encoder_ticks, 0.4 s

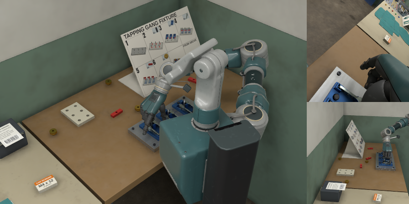R joints 100 38 -109 107 132 -55 -66, 406 9 76, -6 4 -100, -45 89 6, 72, tips 15 -13 123, 15 106 123, 6 43 75, -10 40 66, -22 39 60. Torso joints 603. Base. Camera -713 475 1159, 72 -30 -62, -38 -92 0
3184,2482,806,3266,3554,1425,1296,72,15,-13,123,15,106,123,6,43,75,-10,40,66,-22,39,60,603,0,0,2048

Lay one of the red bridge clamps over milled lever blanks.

3222,2503,807,3240,3574,1419,1332,55,15,1,125,15,94,125,6,44,74,-10,40,66,-21,39,60,604,0,0,2048
